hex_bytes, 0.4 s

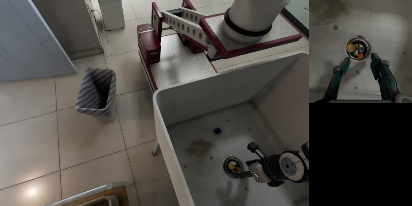R 365 626 30, 1 100 1, 92 -1 40, 56. Camera 1228, 3 90 44, 100 -3 0

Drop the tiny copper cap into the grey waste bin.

81D816869800800800ADB
